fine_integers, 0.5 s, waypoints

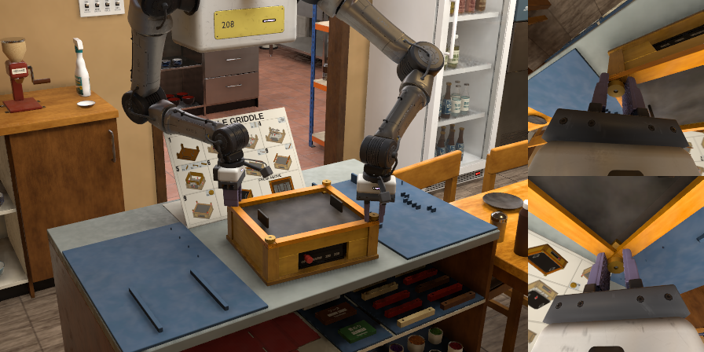R 163 -100 128, 0 1 -100, 74 -67 0, 23. L 434 165 128, 0 0 -100, -63 -78 0, 25. Base. Camera 1551 -826 846, -79 47 -38, 51 86 0
16284,-9977,12835,-28600,-12779,-141,2330,43372,16524,12829,29592,-10536,63,2468,0,0,0

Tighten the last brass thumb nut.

16110,-10372,12738,-28706,-12621,-12,3630,43185,16618,12835,29600,-10608,-29,3568,-8,-1,0
